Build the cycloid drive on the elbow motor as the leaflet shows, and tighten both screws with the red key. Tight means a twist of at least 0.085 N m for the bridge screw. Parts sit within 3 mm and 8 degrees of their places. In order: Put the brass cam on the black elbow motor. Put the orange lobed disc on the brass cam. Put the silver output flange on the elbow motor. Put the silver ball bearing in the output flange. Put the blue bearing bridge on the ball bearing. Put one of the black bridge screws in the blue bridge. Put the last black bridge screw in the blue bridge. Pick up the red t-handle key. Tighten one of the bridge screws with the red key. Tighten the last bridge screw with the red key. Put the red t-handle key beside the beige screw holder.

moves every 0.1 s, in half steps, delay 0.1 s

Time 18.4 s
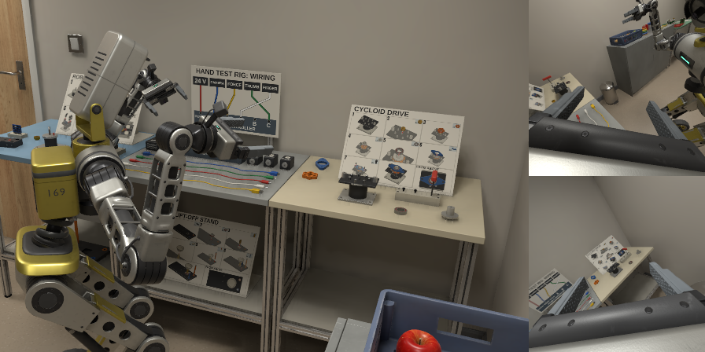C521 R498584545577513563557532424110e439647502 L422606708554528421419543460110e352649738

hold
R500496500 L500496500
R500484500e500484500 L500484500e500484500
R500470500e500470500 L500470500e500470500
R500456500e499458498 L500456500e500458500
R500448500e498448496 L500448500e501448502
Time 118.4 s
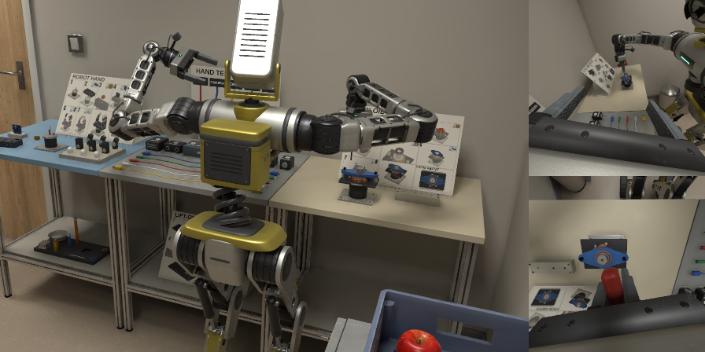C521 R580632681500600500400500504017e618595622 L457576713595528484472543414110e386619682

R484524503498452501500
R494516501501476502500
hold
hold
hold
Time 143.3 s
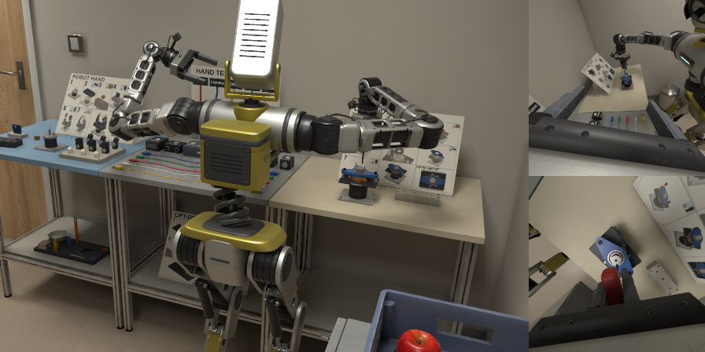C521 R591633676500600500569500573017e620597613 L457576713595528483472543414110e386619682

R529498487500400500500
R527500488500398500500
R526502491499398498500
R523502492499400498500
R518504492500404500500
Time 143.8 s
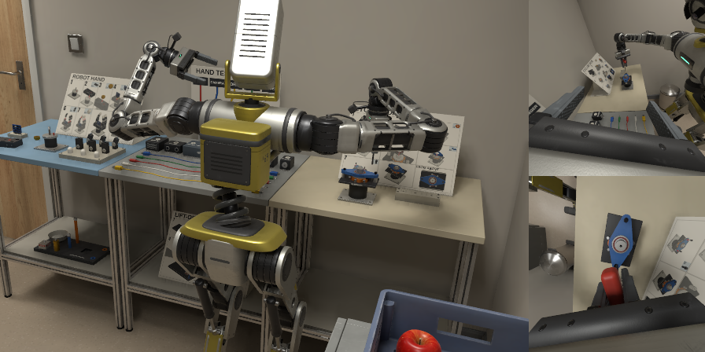C521 R599632673500600500483500598017e621598608 L457576713595528484472543414110e386619682

R511512495500424500500
R505516498500450500500
R502512499500476500500
R502504499500492500500
hold
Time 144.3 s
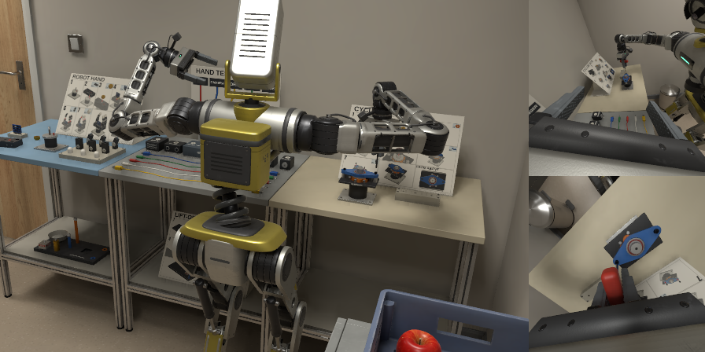C521 R602635672500600500431500572017e621600605 L457576713595528484472543414110e386619682

hold
hold
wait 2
R498510501500486500500
R498518501499474498500
R500520500499480498500
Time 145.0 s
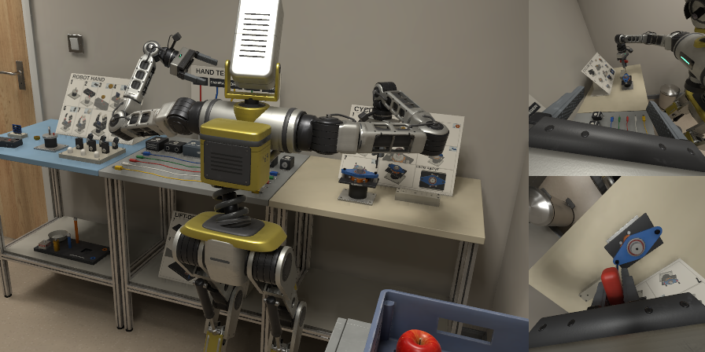C521 R602636672500600500428500569017e621600605 L457576713595528484472543414110e386619682

R500514500
R500512500
R500508500500508500500
R500506500502546499500e501494493
R500504500502588499500
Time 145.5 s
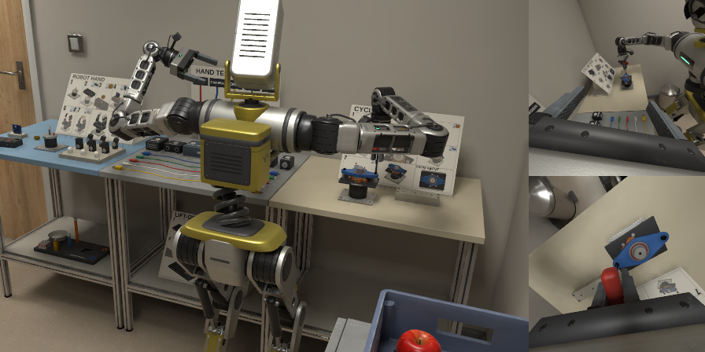C521 R602639672501600500423501564017e621601605 L457576713595528484472543414110e386619682

R500504500500610500500
R500504500500614500500
R500504500500614500500
R500504500500614500500
R500504500500614500500
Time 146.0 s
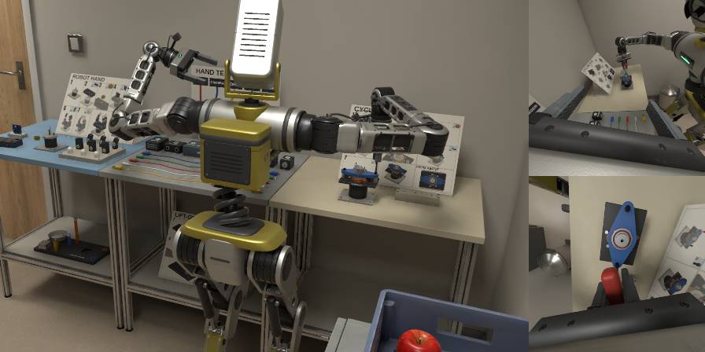C521 R601639672501600500506500600017e621600605 L457576713595528484472543414110e386619682

R500504500500614500500e501494502
R500504500500614500500
R500504500500614500500
R500504500500614500500
R500504500500614500500
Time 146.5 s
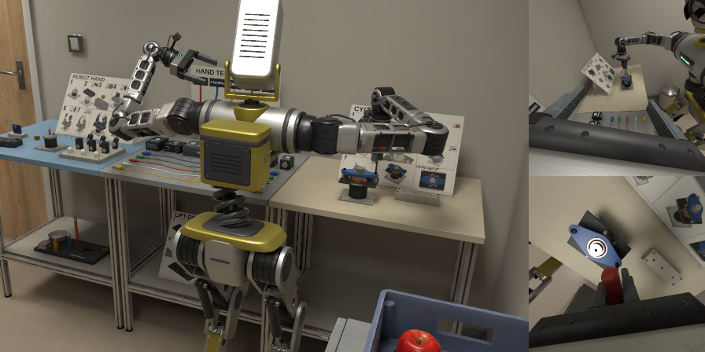C521 R601640673501600499589500546017e621600605 L457576713595528483472543414110e386619682

R500504500500614500500
R500504500501614502500
R500504500501614502500
R500504500500614500500e500494500
R500504500500614500500
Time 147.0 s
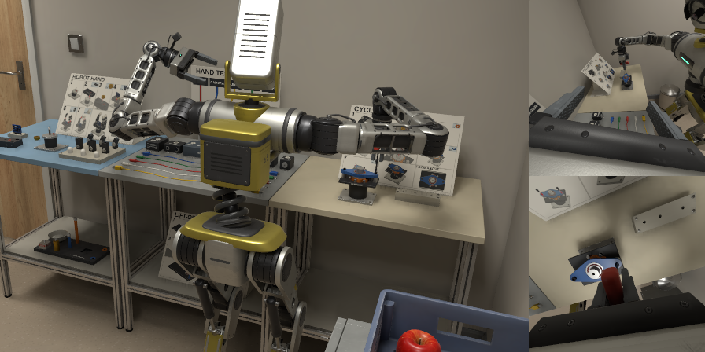C521 R602640673499600500584501446017e621601605 L457576713595528484472543414110e386619682

R500504500500614500500
R500504500501614502500
R500504500501614502500
R498504501500614500500
R498504501500614500500
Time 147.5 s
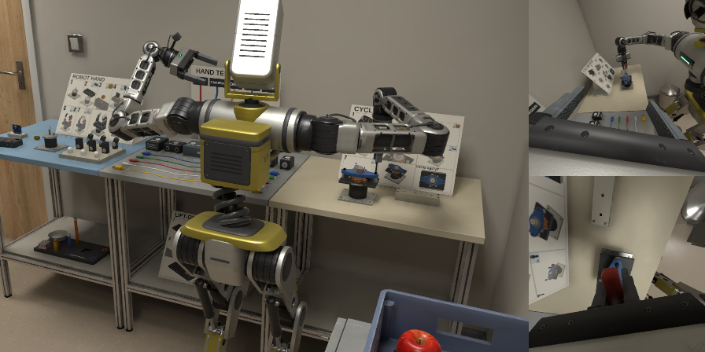C521 R602640672499600501496501400017e621600604 L457576713595528484472543414110e386619682

R498504501500614500500e502494495
R500504500501606502500
R500504500501568502500
hold
hold
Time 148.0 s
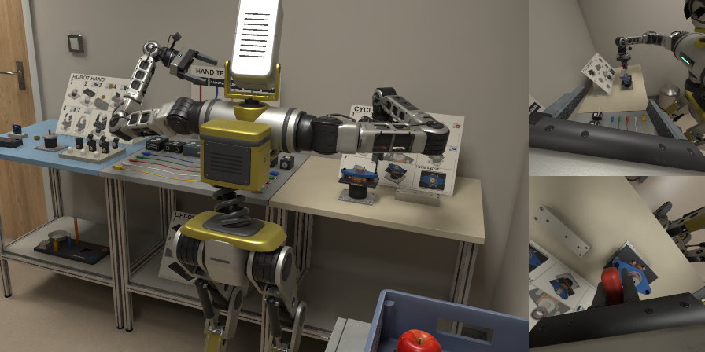C521 R602640672500600501419500441017e621599604 L457576713595528484472543414110e386619682

R498504501500502500500
hold
hold
R498496501501494502500
R498490501501482502500
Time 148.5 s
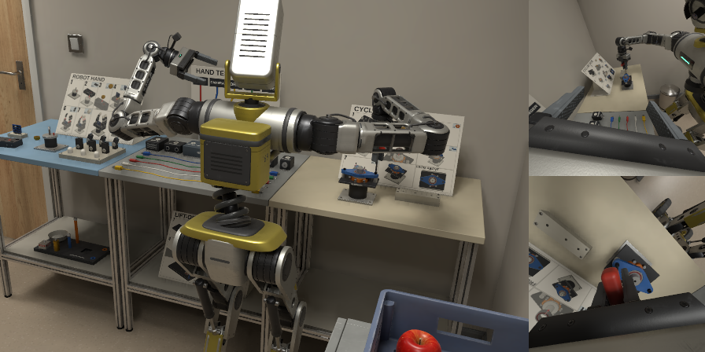C521 R602640672500600501417501444017e621599604 L457576713595528484472543414110e386619682

R500490500501446502500
R500494500500410500500
R501498502500394500500
R501500502500392500500
R500500500500392500500
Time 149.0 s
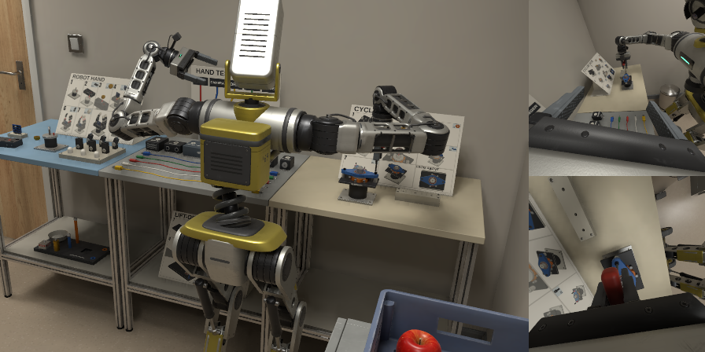C521 R602638673499600501462500408017e621599604 L457576713595528484472543414110e386619682

R500500500500390500500
R500500500500390500500
R498500501500390500500e501494502
R498500501500390500500
R500498500500390500500
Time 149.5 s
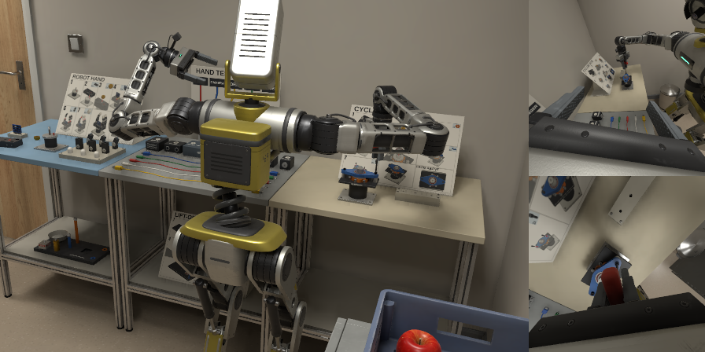C521 R602638673499600499558500418017e621600605 L457576713595528484472543414110e386619682

R500500500500392500500
R500500500500392500500
R498500501500390500500
R498500501501390502500
R499500498501390502500
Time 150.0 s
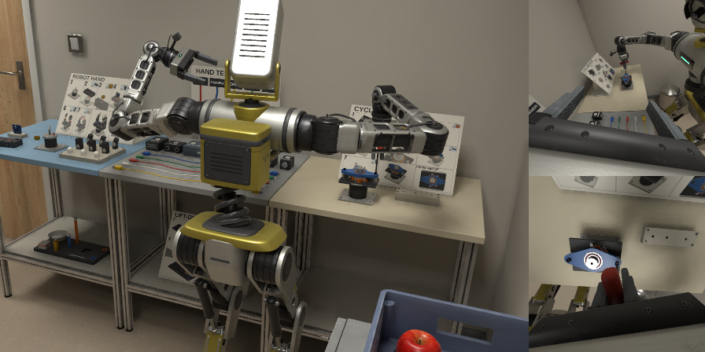C521 R601638673500600499600500506017e621600606 L457576713595528484472543414110e386619682

R501500497500390500500
R499500498500390500500e501494497
R500500500500390500500
R500498500500390500500
R500500500500390500500
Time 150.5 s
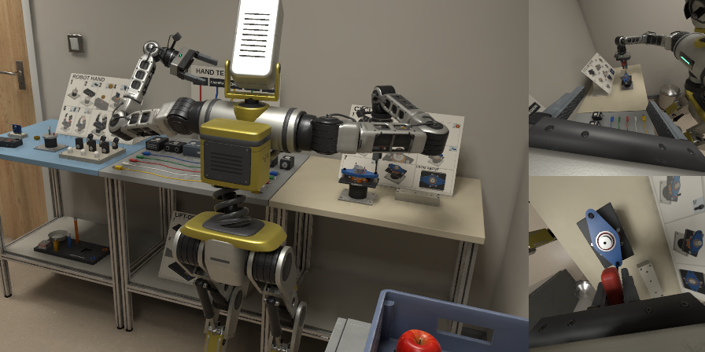C521 R601638672501600500548500588017e621600605 L457576713595528483472543414110e386619682

R500500500500390500500
R500500500500392500500
R502500499500392500500
R502500499500390500500
R500500500500390500500e500496500
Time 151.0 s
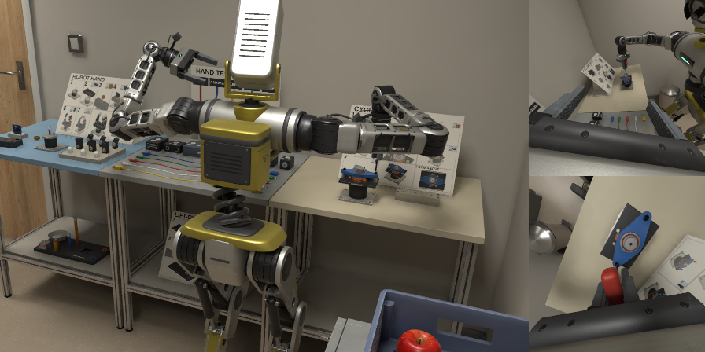C521 R601638672501600500451500587017e621601605 L457576713595528483472543414110e386619682

R500500500499398498500
R500504500500436500500
R500510500500476500500
R500510500
R500508500500506500500
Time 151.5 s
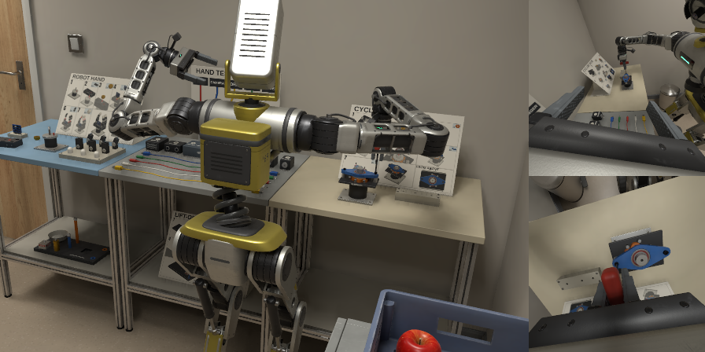C521 R602639672501600501407500536017e621600604 L457576713595528484472543414110e386619682

R500504500500546500500
R500504500500588500500
R500504500500608500500
R500504500500612500500
R500504500500612500500e500496504
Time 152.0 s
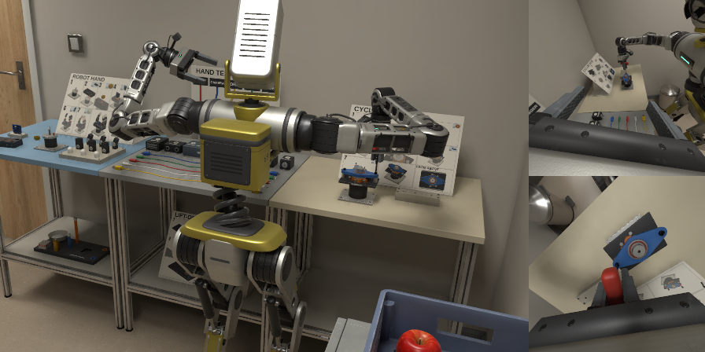C521 R601640672501600500436500577017e621601605 L457576713595528484472543414110e386619682

R500504500500612500500
R500504500500612500500
R500504500500612500500
R500504500500614500500
R500504500500614500500
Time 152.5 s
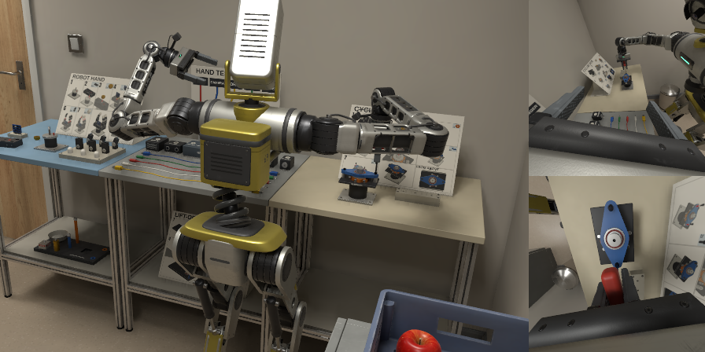C521 R601640672501600500532500595017e621601605 L457576713595528483472543414110e386619682

R500504500500612500500e500496500
R500504500498612501500
R500504500498614501500
R500504500500612500500
R500504500500612500500
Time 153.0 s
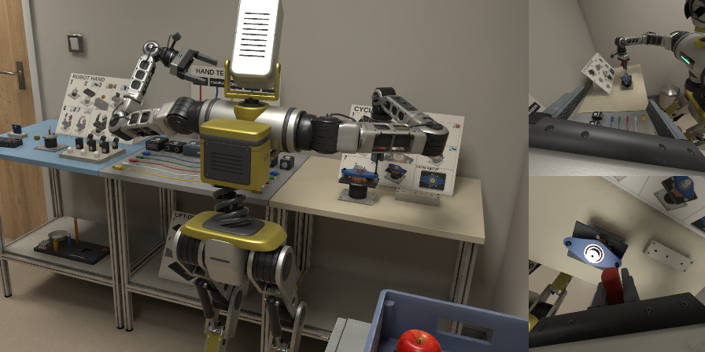C521 R602640673500600499598500521017e621600605 L457576713595528484472543414110e386619682

R500504500500612500500
R500504500500612500500
R500504500500612500500e501494497
R500504500500612500500
R500504500500612500500
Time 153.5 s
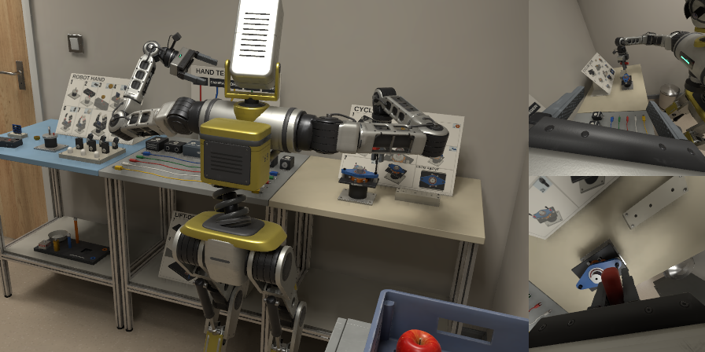C521 R602640673500600500569500428017e621600605 L457576713595528483472543414110e386619682

R500504500500612500500
R500504500501612502500
R500504500501612502500
R498504501500614500500
R498504501500614500500
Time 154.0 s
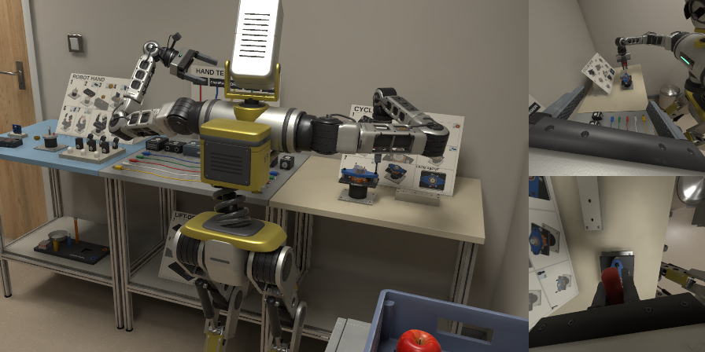C521 R602640672499600501474501403017e621600604 L457576713595528484472543414110e386619682

R498504501500604500500e501494497
R500504500501566502500
R500504500501526502500
hold
hold
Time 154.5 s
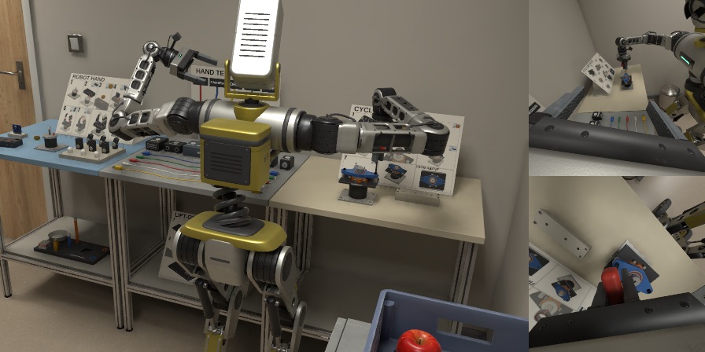C521 R602640672500600501418500443017e621600604 L457576713595528484472543414110e386619682

R498496501500494500500
R498490501500482500500
R498490501500448500500
R500494500501412502500
R503498501500394500500
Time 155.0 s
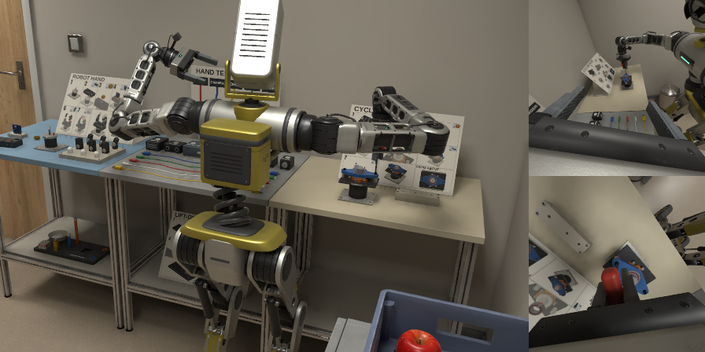C521 R602638672500600501429501429017e621599604 L457576713595528483472543414110e386619682

R503500501500390500500
R498500501500390500500
R498500501500392500500
R500500500500390500500
R500500500500390500500e500496504
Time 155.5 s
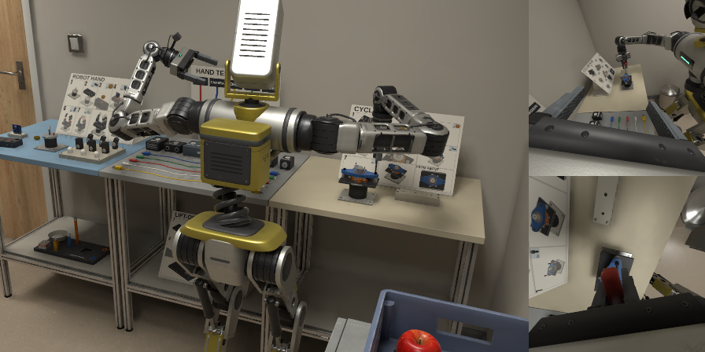C521 R602638673499600500521500402017e621600605 L457576713595528484472543414110e386619682

R498500501500390500500
R498500501500390500500
R500500500500390500500
R500498500500390500500
R500500500500390500500
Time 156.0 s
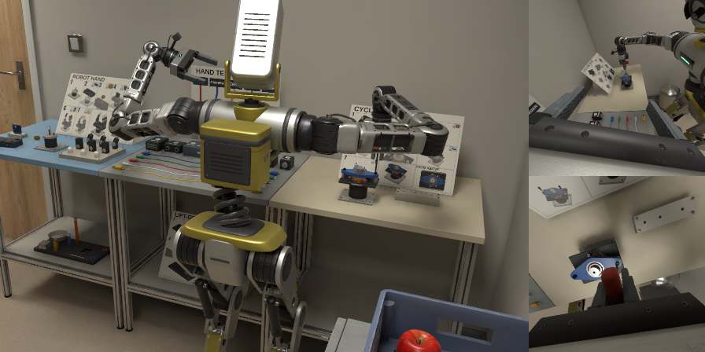C521 R602638673500600499594500466017e621600606 L457576713595528483472543414110e386619682

R499500498500392500500
R499500498500392500500e501494497
R500500500500390500500
R500500500498390501500
R500500500498390501500
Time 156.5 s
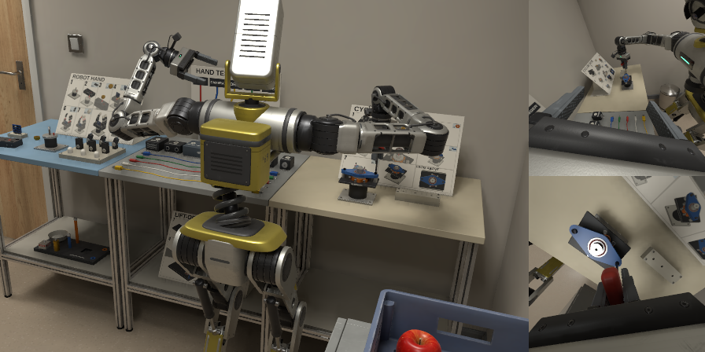C521 R601638673501600499579500562017e621600606 L457576713595528483472543414110e386619682

R500500500501390502500
R499500498501390502500
R499500498500390500500
R500500500500390500500
R502500499500390500500e500494500
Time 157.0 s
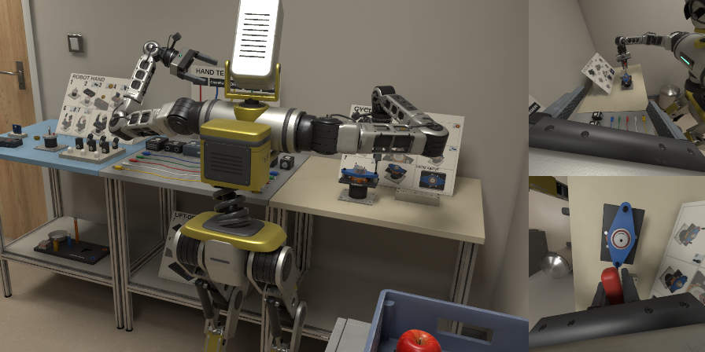C521 R601638672501600500489500599017e621601605 L457576713595528484472543414110e386619682

R502498499500392500500
R500498500500392500500
R500500500500398500500
R500506500500434500500
R500510500
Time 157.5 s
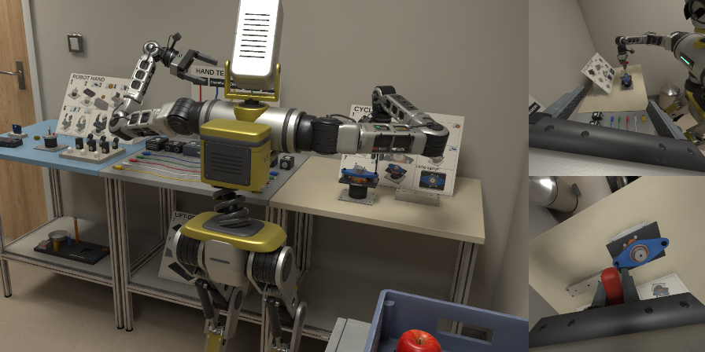C521 R601638672501600501411500545017e621601605 L457576713595528483472543414110e386619682

R500510500500496500500
R500508500500506500500
R500508500500546500500
R500506500500588500500
R498504501500608500500
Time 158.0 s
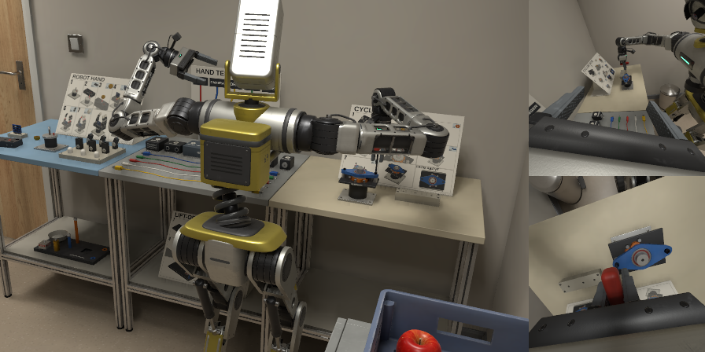C521 R602640672501600501412500547017e621601604 L457576713595528484472543414110e386619682

R498504501500612500500e500496504
R500504500500612500500
R500504500500612500500
R500504500500612500500
R500504500500612500500
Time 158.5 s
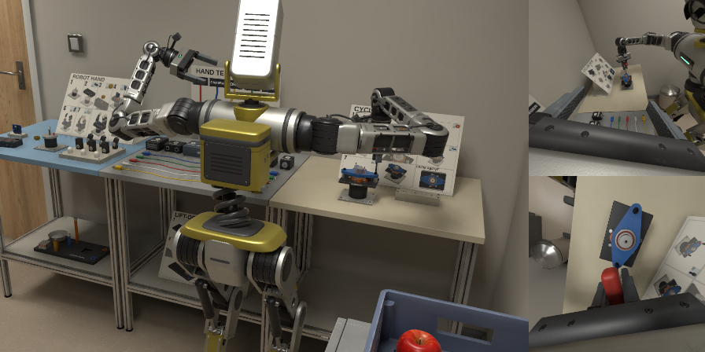C521 R601640672501600500492500600017e621601605 L457576713595528483472543414110e386619682

R500504500500614500500
R500504500500614500500
R500504500500612500500e501494497
R500504500500612500500
R500504500500612500500
